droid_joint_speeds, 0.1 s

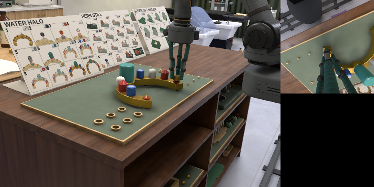R joints -70 82 24 115 -12 47 134, 435 79 78, 0 1 -100, -36 93 1, 27. Torso joints 703. Base. Camera -85 1132 426, 52 -78 -35, -83 -56 4

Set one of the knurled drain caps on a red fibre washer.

[-0.03, 0.05, 0.03, -0.06, 0.00, 0.07, 1.68, 0.83, 0.000, 0.000, 0.000, 0.00]
